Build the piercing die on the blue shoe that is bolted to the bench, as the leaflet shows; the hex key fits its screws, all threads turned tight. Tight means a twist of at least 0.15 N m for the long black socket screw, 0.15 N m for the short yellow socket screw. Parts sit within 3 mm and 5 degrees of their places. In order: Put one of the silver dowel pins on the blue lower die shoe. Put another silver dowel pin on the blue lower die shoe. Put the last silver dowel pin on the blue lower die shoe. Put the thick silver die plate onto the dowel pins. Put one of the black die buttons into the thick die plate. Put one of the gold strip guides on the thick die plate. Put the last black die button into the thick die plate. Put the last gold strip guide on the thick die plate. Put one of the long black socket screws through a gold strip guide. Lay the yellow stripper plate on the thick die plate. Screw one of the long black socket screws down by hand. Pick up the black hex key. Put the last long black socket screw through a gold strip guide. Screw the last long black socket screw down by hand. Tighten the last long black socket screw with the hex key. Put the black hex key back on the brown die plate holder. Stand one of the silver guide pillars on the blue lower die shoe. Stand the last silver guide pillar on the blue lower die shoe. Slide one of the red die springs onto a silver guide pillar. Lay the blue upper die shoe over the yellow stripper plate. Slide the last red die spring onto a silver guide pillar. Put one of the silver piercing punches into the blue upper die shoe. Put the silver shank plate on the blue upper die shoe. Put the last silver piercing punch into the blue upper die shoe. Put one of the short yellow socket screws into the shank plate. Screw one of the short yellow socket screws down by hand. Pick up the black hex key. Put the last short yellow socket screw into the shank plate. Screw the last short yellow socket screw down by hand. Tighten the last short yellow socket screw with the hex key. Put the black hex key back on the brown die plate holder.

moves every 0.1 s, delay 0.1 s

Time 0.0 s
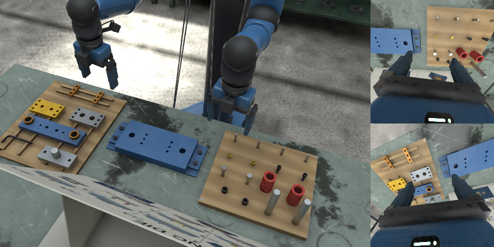C550 R442671435500600500588500452094e466632508 L535671393500600500588500452094e562636464

hold
B502500504
B508500516
B515500531
B521501543
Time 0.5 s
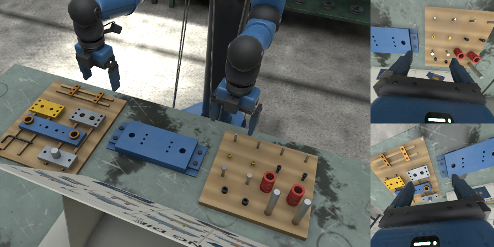C550 R444670431500600500589500455094e466632506 L539670392500600500589500455094e563636463

R500502496 B525502551
B527502554
B526501552
B522501546
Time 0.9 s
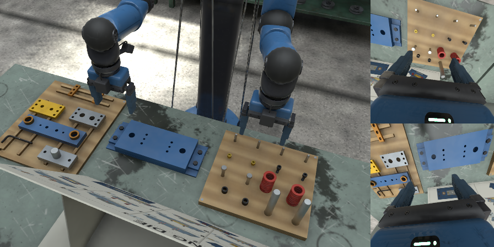C550 R459671406500600500595500470094e469632486 L559671382500600500595500469094e571636458

B516501536
B509500522
L500497504
hold
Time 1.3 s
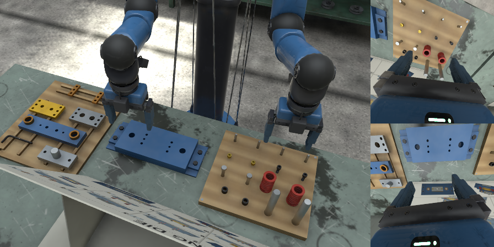C550 R470671393500600500598500479094e473632471 L571671379500600501598500479094e577636455

hold
hold
hold
hold
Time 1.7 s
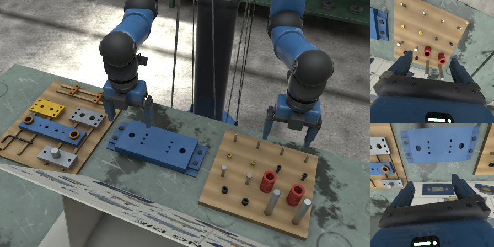C550 R469671395500600500598500478094e473632472 L571671380500600500598500478094e577636456

hold
hold
hold
L495505508499500500460
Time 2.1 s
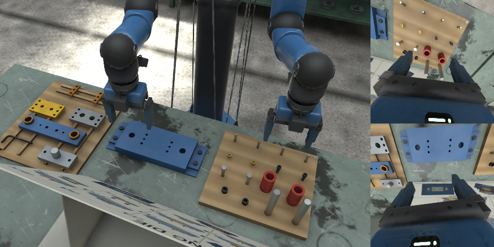C550 R469671394500600500598500478094e473632471 L571671380500600500598500478094e577636456

L490512514498501501460
L485519521496501501460
L481523525495501501500
L479527529495502501500
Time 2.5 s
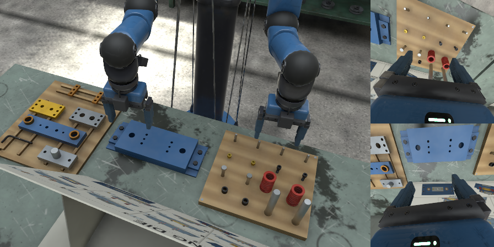C550 R469671394500600500598500478094e473632471 L564679388499600495597500477084e576641468

L478527531495502502460
L477528532495502502460
L478528531495502502469
L479527529495502502500
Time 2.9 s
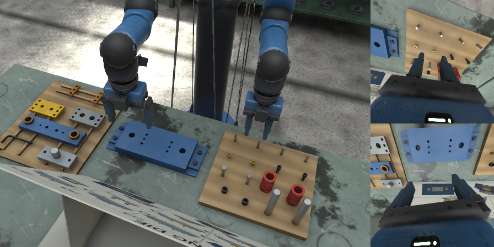C550 R469671394500600500598500478094e473632471 L556690400497599488597500474033e576645481

L481524526496502501500
L485519521497501501500
L489514515497501501500
L493508509
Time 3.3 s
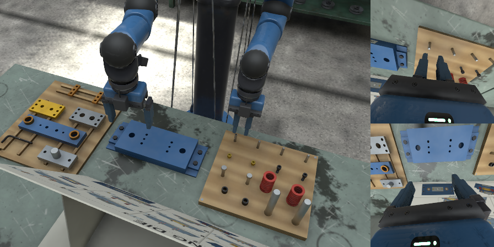C550 R469671394500600500598500478094e473632471 L548700411495598482596500472024e579646495

L496504505499500501500
L498502503
L499501502
hold
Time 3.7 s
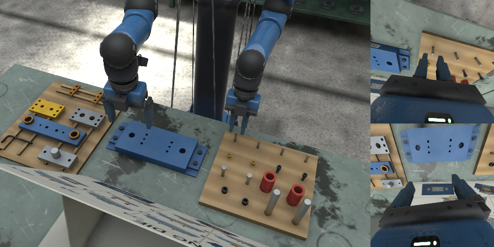C550 R469671394500600500598500478094e473632471 L546702413495598481596500472024e581646498

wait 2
L500510500
L500520500
L501521501
L501517501
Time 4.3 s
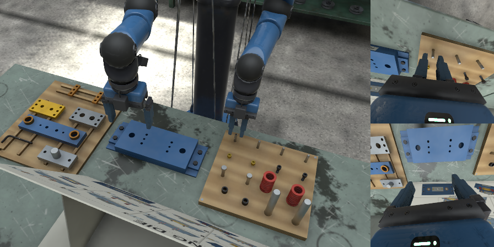C550 R469671394500600500598500478094e473632471 L546706413494598481596500472024e581646498

L500510501
hold
L500500500
L500500500500500500475
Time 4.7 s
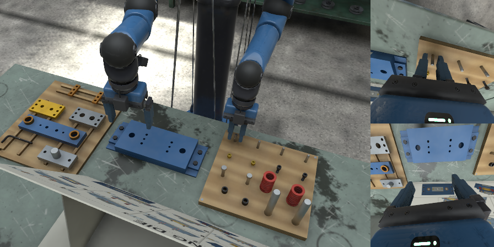C550 R469671394500600500598500478094e473632471 L546711413494598481596500472024e581646498

hold
L500500500
hold
hold
hold
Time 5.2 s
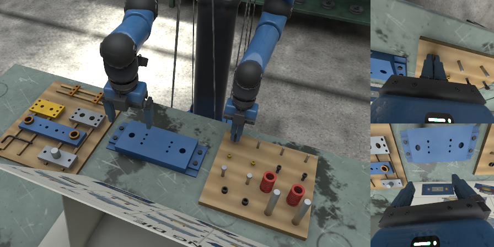C550 R469671394500600500598500478094e473632471 L546711413494598481596500472006e581646498

hold
hold
L500500500
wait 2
R490497504
R478494508
R467491512498500500500
R459489515496500501500
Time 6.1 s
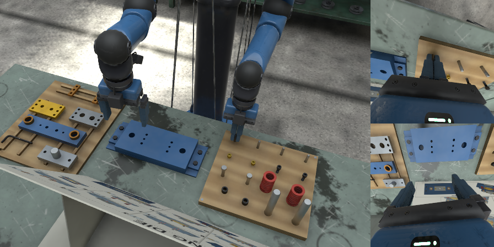C550 R465669396500600500598500478094e471633472 L546711413494598481596500472006e581646498

R457489515495500502500
R460490514495500502500
R469492511496500501500
R480494507498500501500
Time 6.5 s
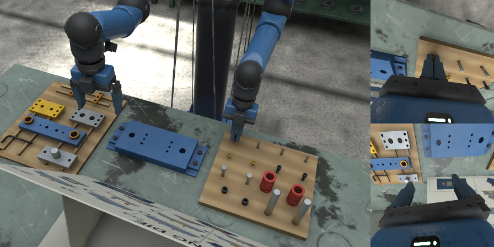C550 R446665402498600493598500478094e465636479 L546711413495598481596500472006e581646498

R490497503
hold
hold
hold
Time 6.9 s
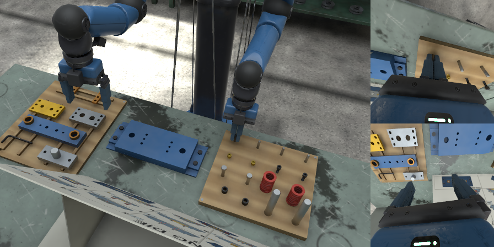C550 R441663404498600491598500479094e463636480 L546711413494598481596500472006e581646498

hold
L500489501
L499479500
L495476500
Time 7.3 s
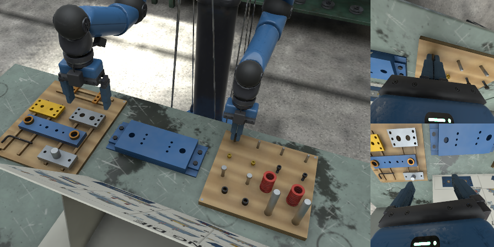C550 R441663404497600491598501478094e463636480 L546709413494598481596500472006e581646498

L489478499
L479486498500501500500
L468495498
L458500497500501500500
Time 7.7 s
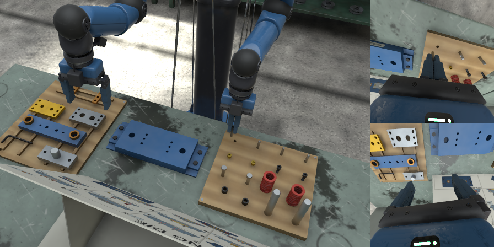C550 R441663404497600491598501478094e463636480 L541701413494598481596500471006e580646496

L451502496501502500500
L448501496
L448501497500501501500
L449501497500501501500
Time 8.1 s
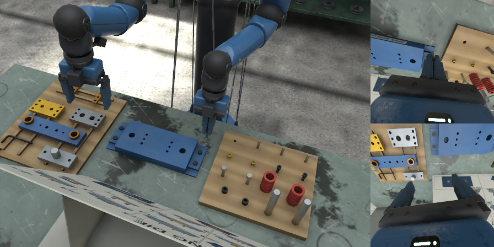C550 R441663404497600491598501478094e463636480 L520701411495598482595499470006e572645485

L449500497500502500500
L449500497
L449501497500501501500
L450501496500502501500
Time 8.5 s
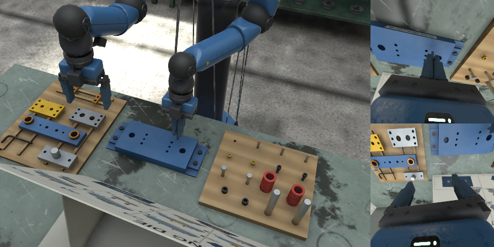C550 R441663404497600491598501478094e463636480 L498702410495598481595499468006e558641475

L453500496
L461499498
L471499499500501501500
L483500499
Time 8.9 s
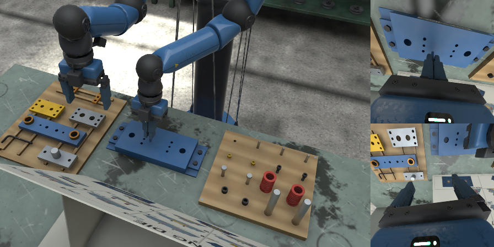C550 R441663404497600491598501478094e463636480 L477702408494598482594499466006e543633467

L491500499
L496500500
L498499500
hold
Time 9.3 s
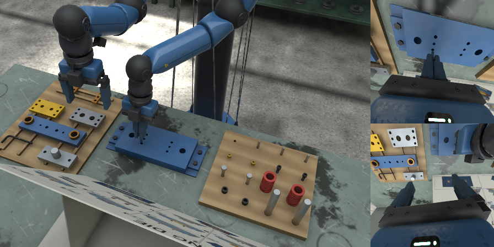C550 R441663404497600491598501478094e463636480 L471702407493598482594500465006e539630465

hold
hold
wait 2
L501500501
L502501502
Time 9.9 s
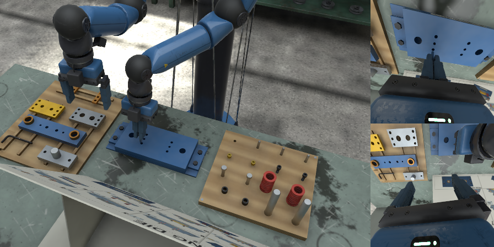C550 R441663404497600491598501478094e463636480 L471702407493598482594500465006e538630465

L501502502
L500503501
L500503500
L500504500
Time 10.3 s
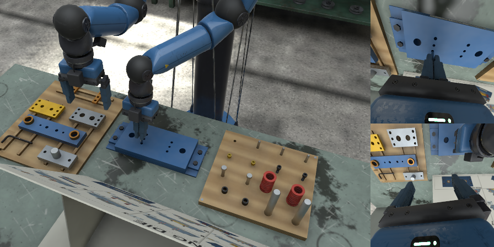C550 R441663404497600491598501478094e463636480 L472704408493598482594500465006e539630465

L500504500
L500504500
L500504500
L501505501
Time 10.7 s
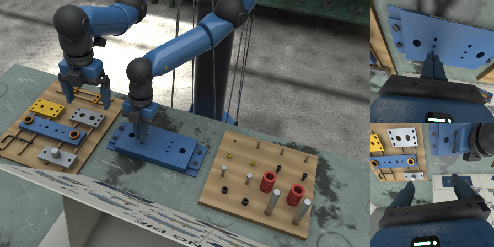C550 R441663404497600491598501478094e463636480 L472705408493598482594500465006e538630465

L501505501
L501505501
L501505501
L501505501
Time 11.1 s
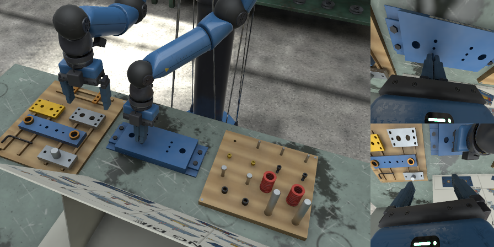C550 R441663404497600491598501478094e463636480 L472708408493598481594500465006e538630465

L501505501
L501505501
L501505501
L501505501
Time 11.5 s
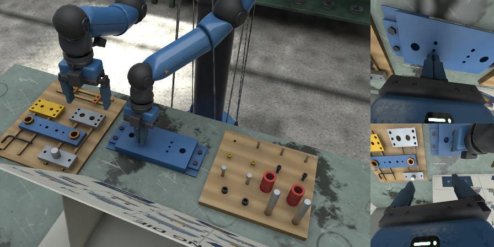C550 R441663404497600491598501478094e463636480 L472710408493598481594500465006e537629464

L501504501
hold
hold
hold
L501501500500500499512
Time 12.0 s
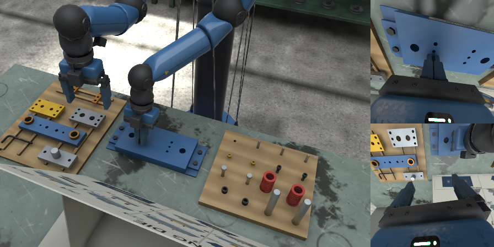C550 R441663404497600491598501478094e463636480 L472711408493598481594500465006e537629464

L501499500
L501498500500500500500
L501496500
L500487500
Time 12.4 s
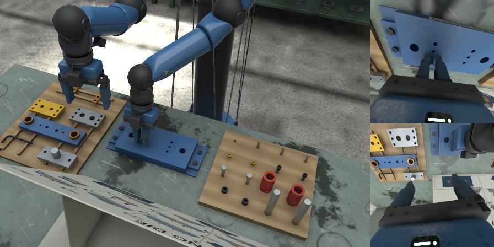C550 R441664404497600491598501478094e463636480 L472710408493598481594500465018e537629464

L501479500500500500507
L508479501
L517484500501500500500
L529492499502500499500
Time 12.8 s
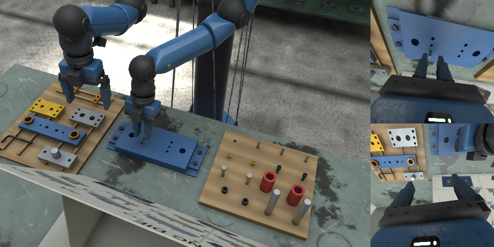C550 R441663404497600491598501478094e463636480 L474702408493598481594500465025e540631466

L540498498502500499500
L548501499503500499500
L552501499503500498500
L553501499503500498500
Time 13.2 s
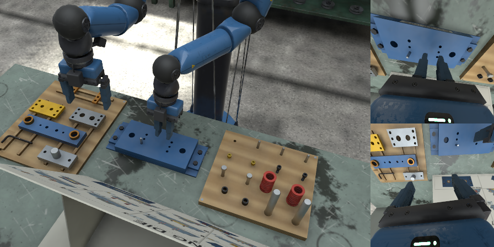C550 R441663404497600491598500478094e463636480 L493701407494599485594500465025e552638470

L553501499503500498500
L553501499503500498500
L552501499503500499500
L552501499503500499500
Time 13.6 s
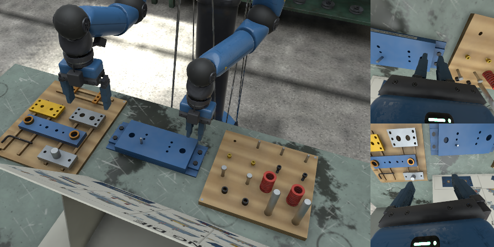C550 R441663404497600491598500478094e463636480 L517702407496599490594500465025e565643477

L553500499503500498500
L553500499503500498500
L553501499503500498500
L551501498503500498500
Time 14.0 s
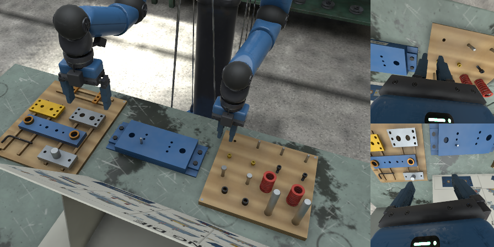C550 R441663404497600491598501478094e463636480 L540702407497600495594501465025e573645482

L549500498503499498500
L541500499502499498500
L531501500502500498500
L519500499
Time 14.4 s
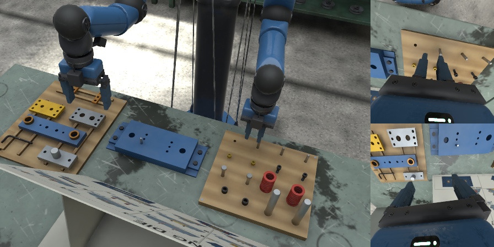C550 R441663404497600491598501478094e463636480 L560702407499600499594500465025e577645485

L510500499
L505500499
L502500500
hold
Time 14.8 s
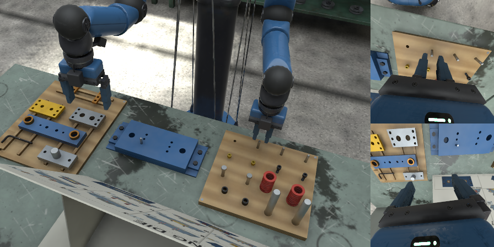C550 R441663404497600491598501478094e463636480 L564702406500600500594500465025e578645485

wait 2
L500509501501500500500
L500518502
L500520501
L500517500
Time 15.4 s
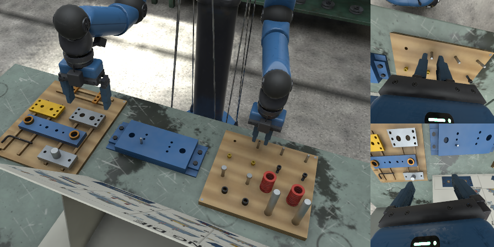C550 R441663404497600491598501478094e463636480 L564706407500600500594500465025e578645485

L500509500
hold
L500500501
L500500500500500500475
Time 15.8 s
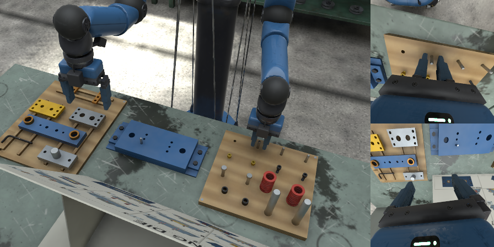C550 R441663404497600491598501478094e463636480 L564711407500600500594500465025e578645485

L500500500
hold
hold
L500500500
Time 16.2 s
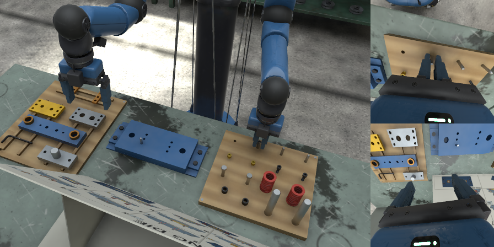C550 R441663404497600491598501478094e463636480 L564711407500600501594500465007e578645485

hold
hold
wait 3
L500489500
L499478500
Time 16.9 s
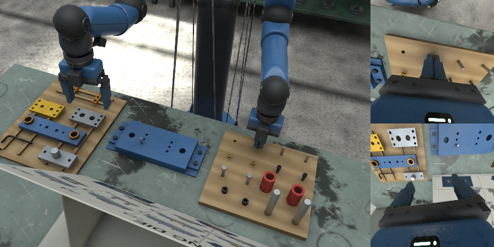C550 R441663404497600491598501478094e463636480 L564711407500600501594500465006e578645485

L495475501
L489479502
L477487503
L466496504
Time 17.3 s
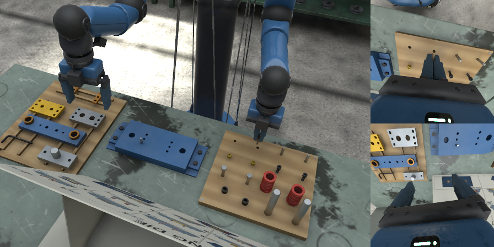C550 R441663404497600491598501478094e463636480 L562701407500600500594500465006e578645485

L456500505
L450501506
L448501507
L447501507
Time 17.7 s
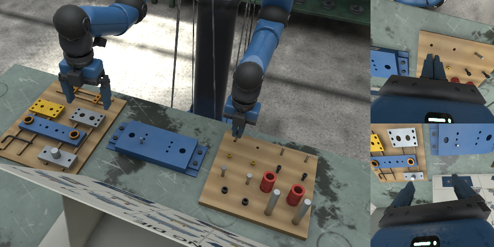C550 R441663404497600491598501478094e463636480 L543701409501600500594499465006e574645482

L447501507
L448501506
L448500506
L447500506
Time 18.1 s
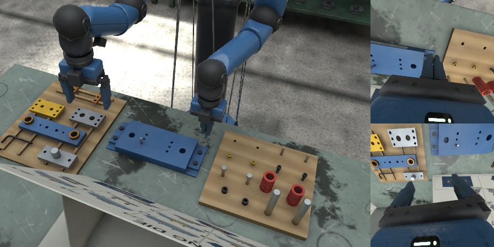C550 R441663404497600491598501478094e463636480 L520701412501600500594499465006e566643477

L448501507
L448501507
L449500506
L451500506
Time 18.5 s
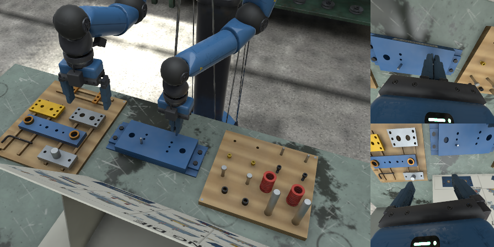C550 R441663404497600491598501478094e463636480 L496702415501600500594499465006e553638470

L460500505
L470499504
L481499502
L490500501
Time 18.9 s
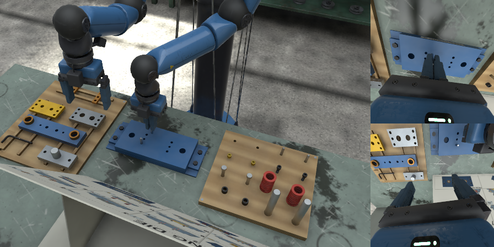C550 R441663404497600491598501478094e463636480 L478702417501600500594499465006e540631465

L495500501
hold
hold
L500499500
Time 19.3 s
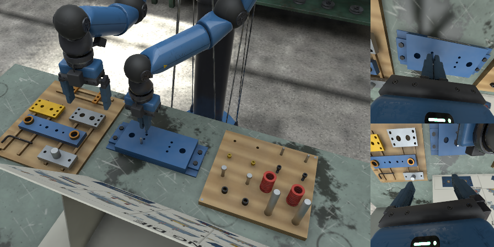C550 R441663404497600491598501478094e463636480 L475702417500600500594500465006e538629464

hold
hold
L500500500
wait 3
L500502500
L501504501
L501505501
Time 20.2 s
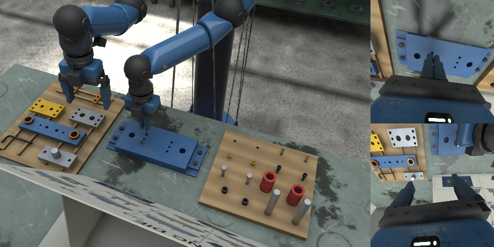C550 R441663404497600491598501478094e463636480 L475703417500600500594500465006e538629464

L500505500
L500504500
L500504500
L500505500
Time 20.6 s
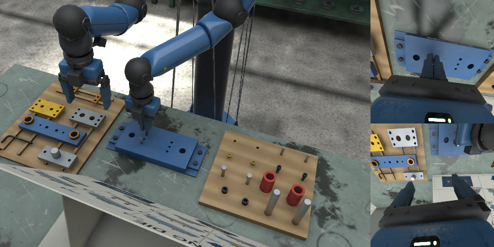C550 R441663404497600491598501478094e463636480 L475705417500600500594500465006e537629464

L500505500
L500504500
L500504500
L500505500
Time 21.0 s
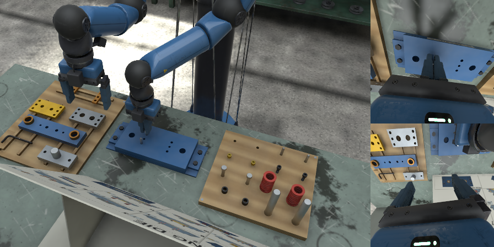C550 R441663404497600491598501478094e463636480 L475707417500600500594500465006e537628463

L500505500
L500505500
L500505500
L500504500
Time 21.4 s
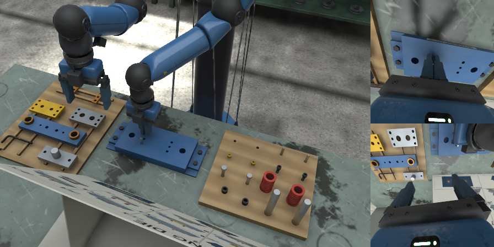C550 R441663404497600491598501478094e463636480 L475710417500600500594500465006e536628463

L500504500
L500503500
hold
hold
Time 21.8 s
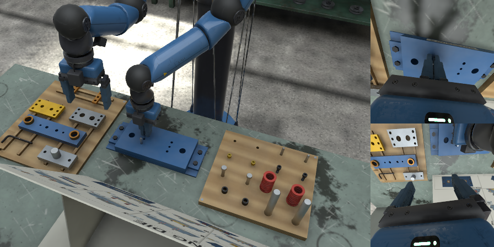C550 R441663404497600491598501478094e463636480 L475711417500600500594500465006e535627462

hold
L500500500500500500511
L500499500
L500498500
L500496500
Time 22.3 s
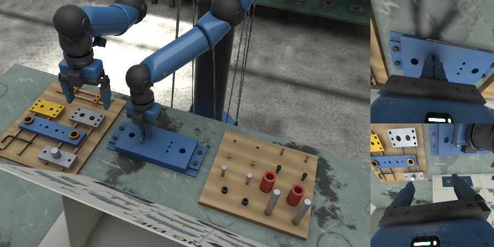C550 R441664404497600491598501478094e463636480 L475711417500600500594500465006e536627463

L500487500
L502480501500500500508
L508480500
L515484498
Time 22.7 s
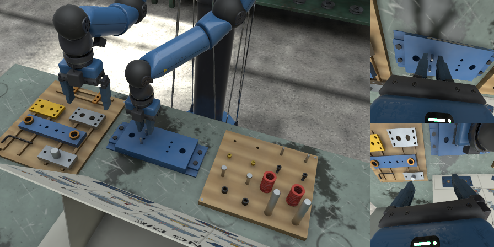C550 R441663404497600491598501478094e463636480 L475705417500600500594500465025e537629464

L526491496500500500500
L535498494
L543501493
L547501492
